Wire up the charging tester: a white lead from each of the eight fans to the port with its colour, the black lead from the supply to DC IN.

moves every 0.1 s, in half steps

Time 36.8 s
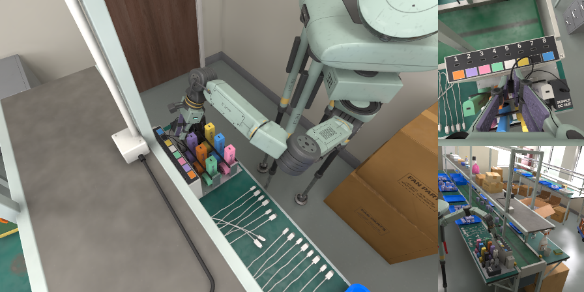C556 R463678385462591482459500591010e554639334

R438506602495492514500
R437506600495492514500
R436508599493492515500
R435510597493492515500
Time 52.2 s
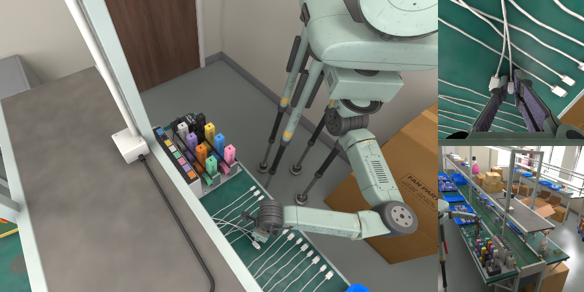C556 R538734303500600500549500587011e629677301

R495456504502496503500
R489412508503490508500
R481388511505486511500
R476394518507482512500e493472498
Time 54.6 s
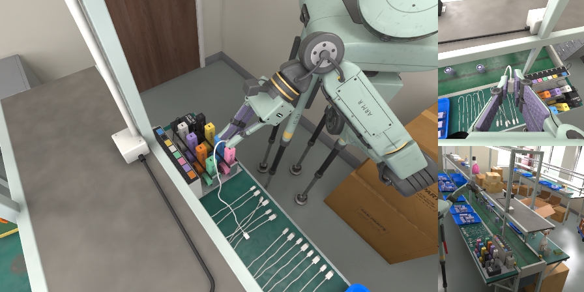C556 R507609328436573474462500592011e610623312

R491390509491476519500e465454533
R491394509490476517500e470450540
R491404509489478515500e470454540
R493414508491482514500e451476531
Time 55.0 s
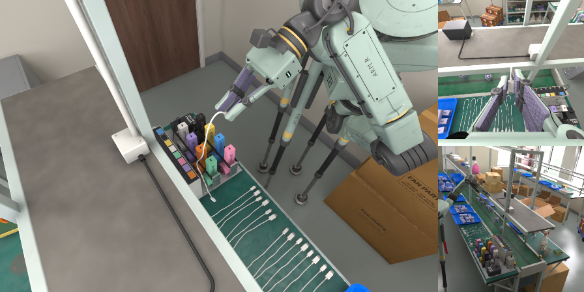C556 R505588330434563459448500585011e603613320

R495424506492484513500e436494524
R494442505493488510500e438500520
R497466502495492506500e461500514
hold
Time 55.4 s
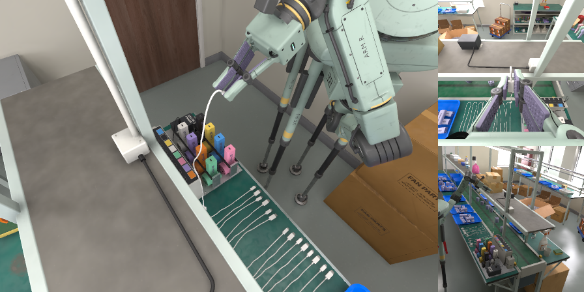C556 R505577331434557452441500581011e592612324

hold
hold
R498500501
hold
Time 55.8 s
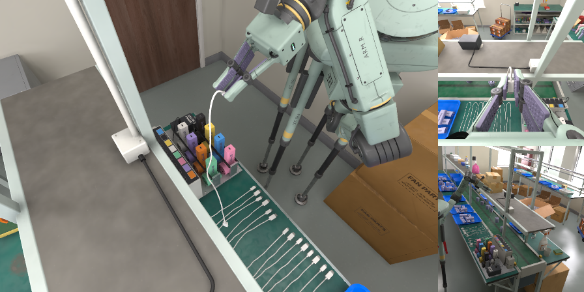C556 R505578331433557452441500581011e592612324

hold
hold
hold
hold
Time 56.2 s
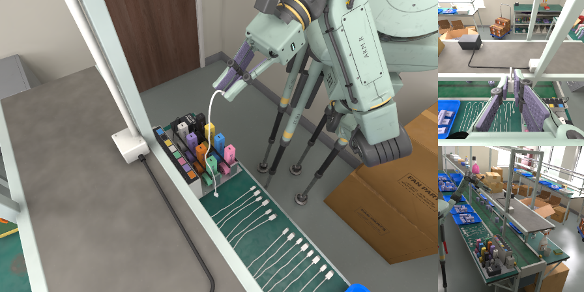C556 R505578331433557452442500581011e592612324

hold
hold
hold
hold
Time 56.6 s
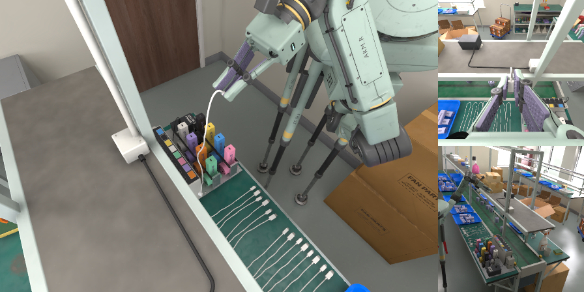C556 R505578331433557452442500581011e592612324

hold
hold
hold
hold
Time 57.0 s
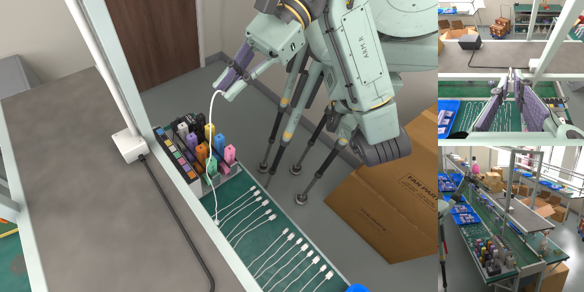C556 R505578331433557452442500581011e592612324

hold
hold
hold
hold
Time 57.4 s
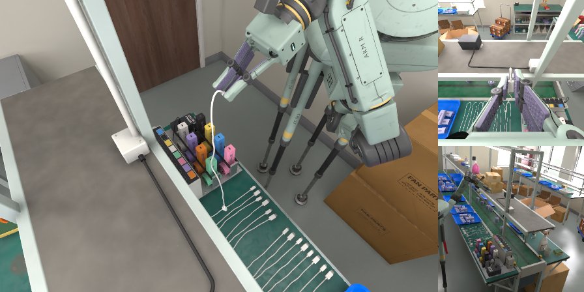C556 R505578331433557452442500581011e592612324

hold
hold
hold
hold
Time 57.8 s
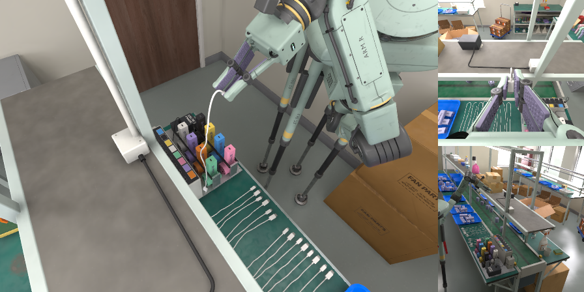C556 R505578331433557452442500581011e592612324

hold
hold
hold
hold
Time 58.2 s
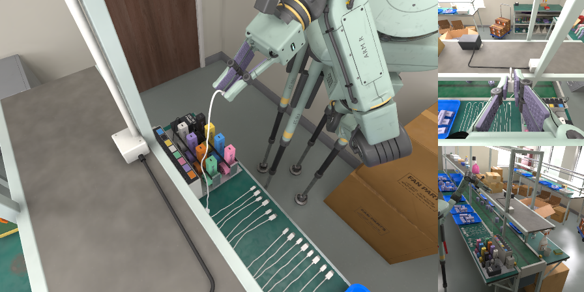C556 R505578331433557452442500581011e592612324

hold
hold
hold
hold
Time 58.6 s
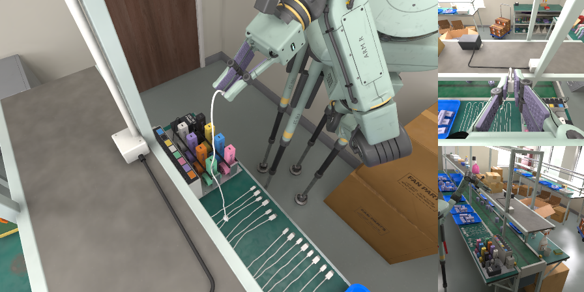C556 R505578331433557452442500581011e592612324

hold
hold
hold
hold
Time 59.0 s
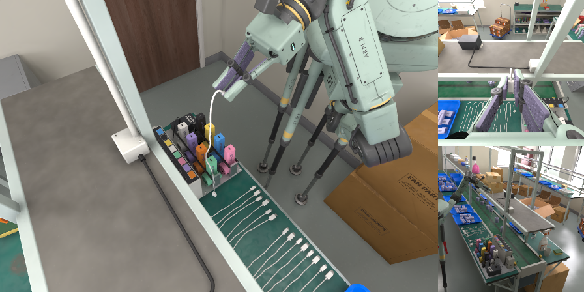C556 R505578331433557452442500581011e592612324

hold
hold
hold
hold
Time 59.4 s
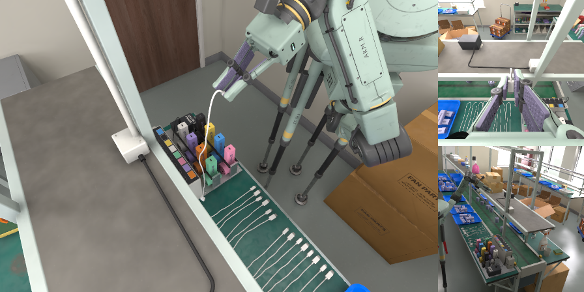C556 R505578331433557452442500581011e592612324

hold
hold
hold
hold
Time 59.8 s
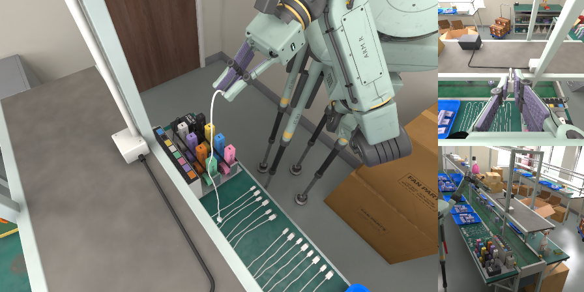C556 R505578331433557452442500581011e592612324

hold
hold
hold
hold
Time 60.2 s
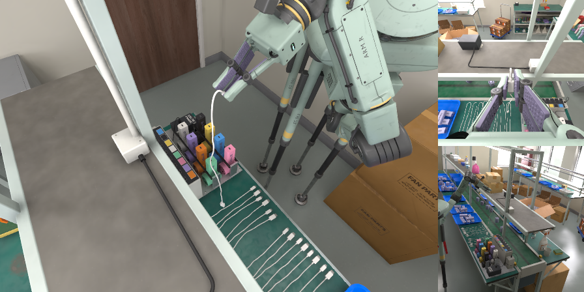C556 R505578331433557452442500581011e592612324

hold
hold
hold
hold
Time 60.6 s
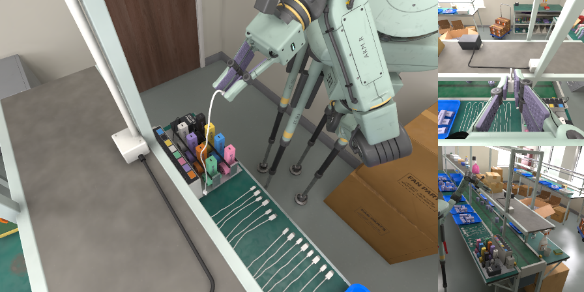C556 R505578331433557452442500581011e592612324

hold
hold
hold
hold
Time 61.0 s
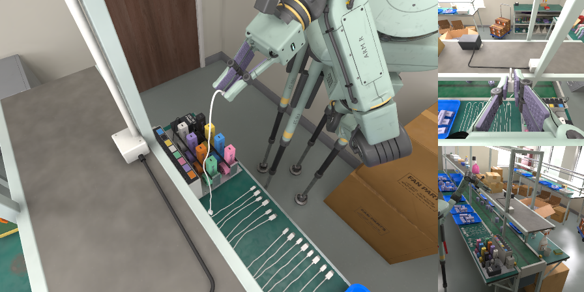C556 R505578331433557452442500581011e592612324

hold
hold
hold
hold
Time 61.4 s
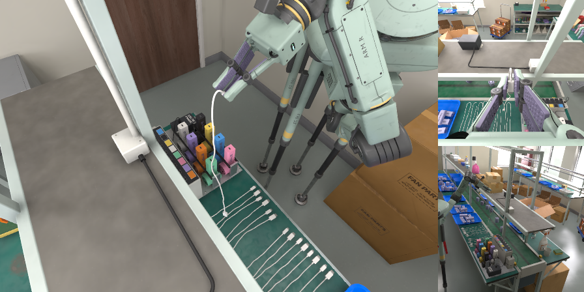C556 R505578331433557452442500581011e592612324

hold
hold
hold
hold
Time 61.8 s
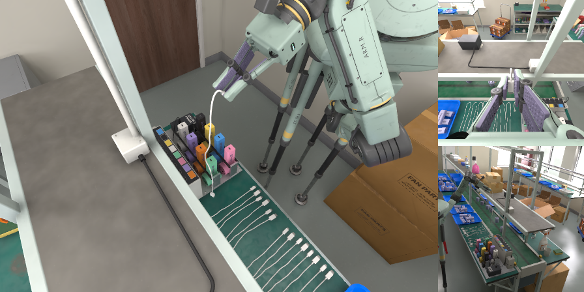C556 R505578331433557452442500581011e592612324

hold
hold
hold
hold
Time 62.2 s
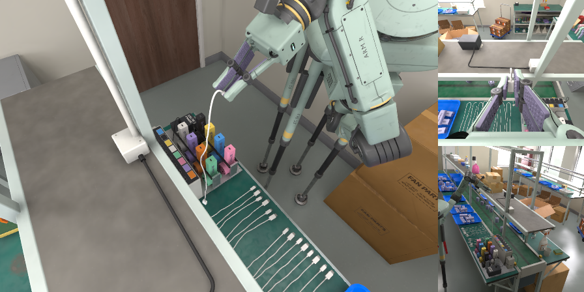C556 R505578331433557452442500581011e592612324

hold
hold
hold
R518508514498500501500
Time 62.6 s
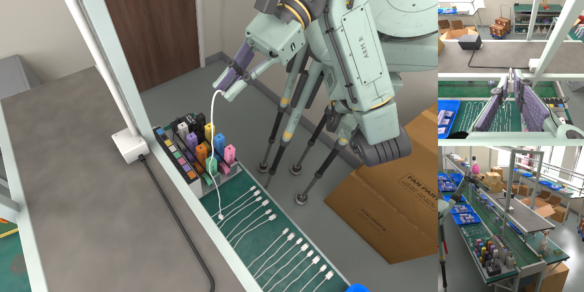C556 R505578331433557452442500581011e592612324

R537514530498500504500
R546518539496500505500
R544518537498500504500
R543520535497500502500
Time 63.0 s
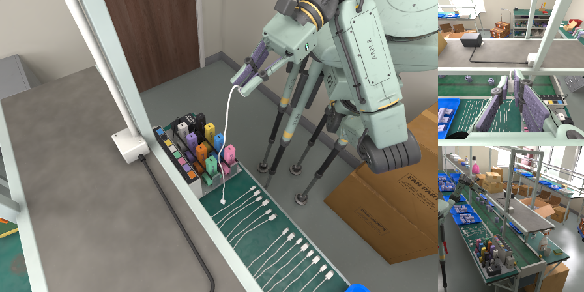C556 R514581339431553451442500581011e596614321

R543518535497500502500e526500491
R544518537498500504500e536492496
R546518539498500504500e538492497
R546518539498500504500e546488501
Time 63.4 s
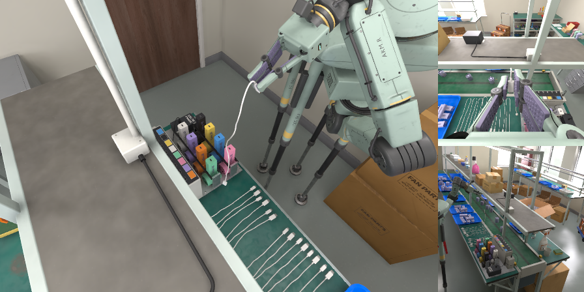C556 R523585346429550449442500581011e603613319

R544518537498500504500e544486503
R543518535498500504500e533492501
R539522533e531492502
R526534526498500501500e537496500
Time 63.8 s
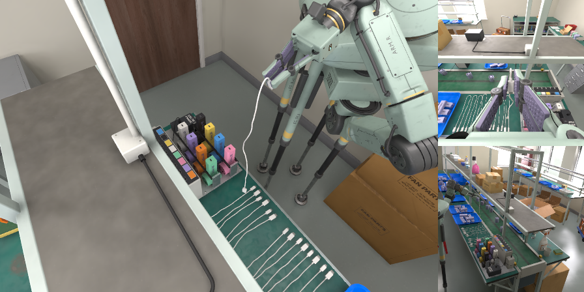C556 R532590353428547448442500581011e611612319

R515550517
R494570502502500496500
R477588489505500494500
R465600479507500492500e490544470
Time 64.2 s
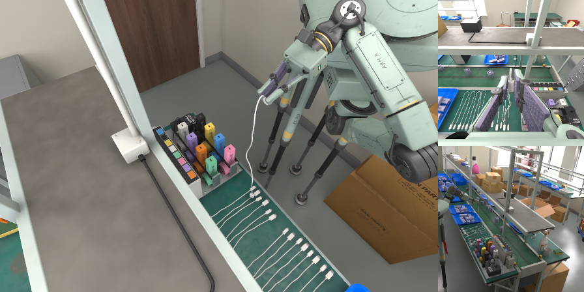C556 R530605353429549449441500581011e614615316

R462602478505500494500e488548469
R458608476505500494500e488550469
R461606477505500494500e491546474
R461606477506502491500e491548474
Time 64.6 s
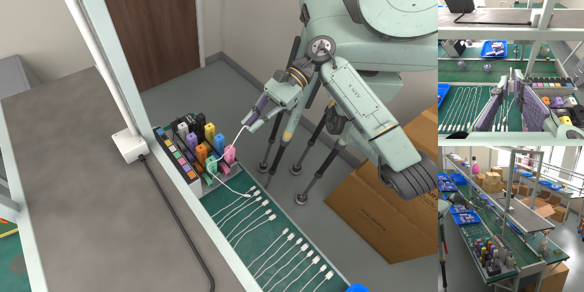C556 R521627348432554450441500581011e612625310

R461606477506502491500e489548478
R459608478507500492500e487548479
R457608479505500494500e485546483
R456604487505500494500e478542487
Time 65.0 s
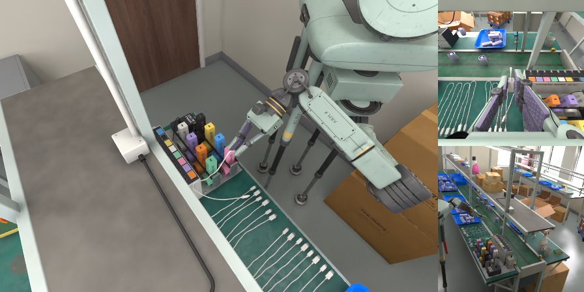C556 R513650344435560453441500581011e609635306

R453600497505500494500e467534492
R448592513505500494500e447526499
R441586531504500492500
R436570552506500491500
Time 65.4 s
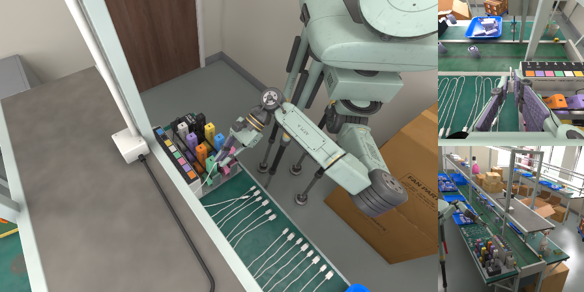C556 R501669348439565455441500581011e599640306

R432556567505500494500
R431540578505502494500
R429532582505502494500
R426528579
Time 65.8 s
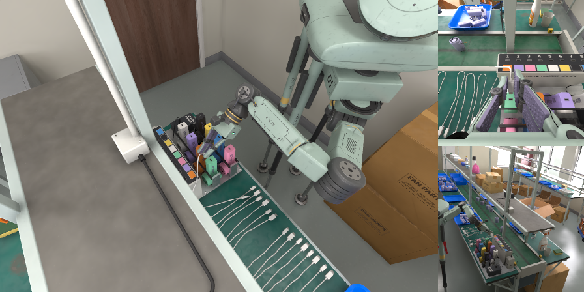C556 R487678363442569457441501581011e577640315

R428530568503500498500
R437536553
R452540535
R474528519
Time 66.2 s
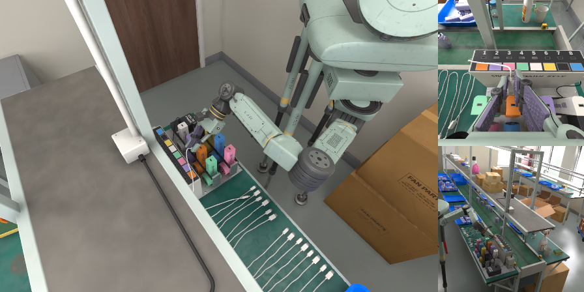C556 R475685373443570458441500581011e562643324

R490510507
hold
hold
hold
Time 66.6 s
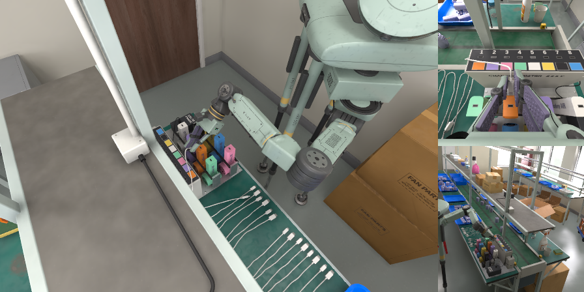C556 R475686374442570458441500581011e561643325

hold
hold
R500514500
R502524503
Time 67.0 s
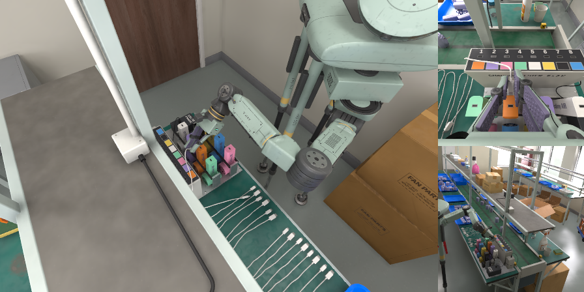C556 R475687374442570458441500581011e561644325

R509518506
R514500509
R517492513502500499500
R522490516
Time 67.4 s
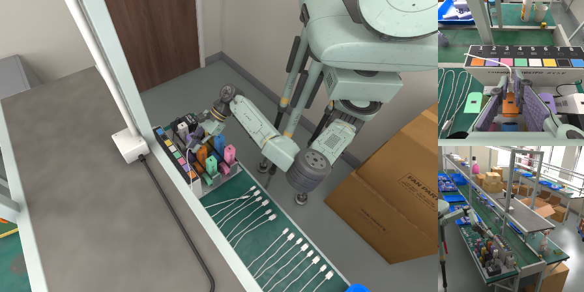C556 R477688375442570458441499581011e561644324

R522484516
R518480514500500497500
R518480514
R518486514500500500500
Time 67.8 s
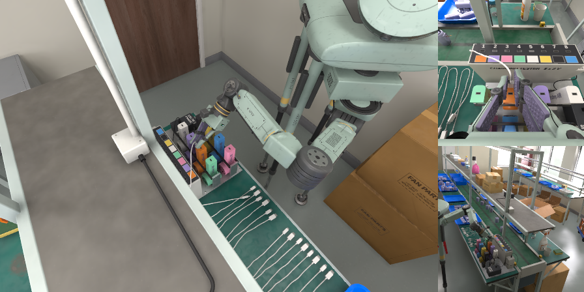C556 R480684378442570458441500581011e561642325

R515496511498500501500
R513502508
R508504507
hold
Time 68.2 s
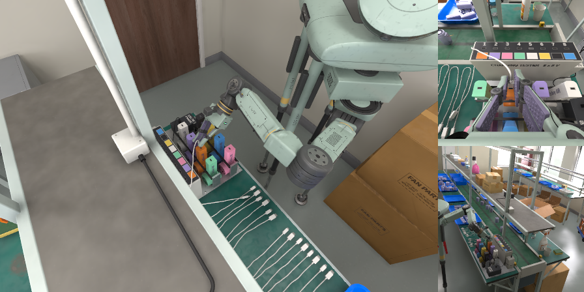C556 R482685379442570458441500581011e561642326

hold
hold
R504504502497498510500
R507508502496496518500
R506508501496498515500
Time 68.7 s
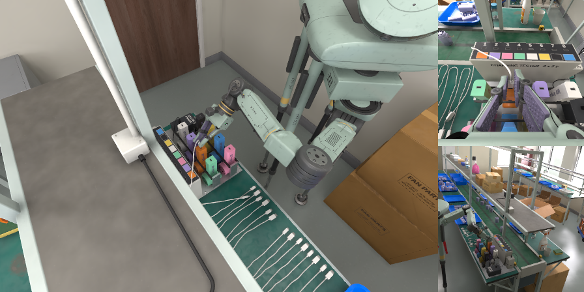C556 R483686380438565456440498580011e561642326

hold
hold
hold
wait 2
R499504498
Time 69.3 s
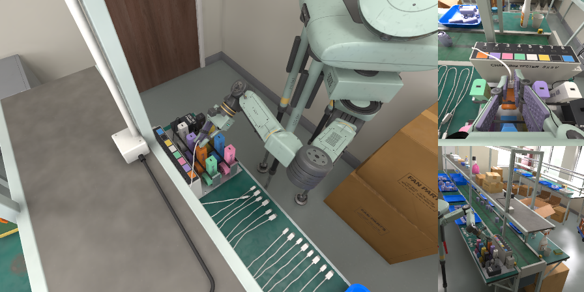C556 R483686380437564456440497580011e561642325

R499506498
R499508498
R499512498
R499512498
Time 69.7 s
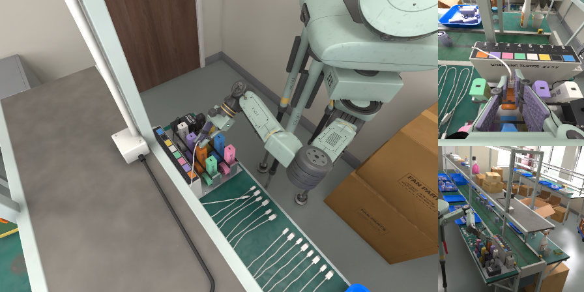C556 R483687380437563455440496580011e561642325

R499512498
hold
hold
R499518498
R499526498
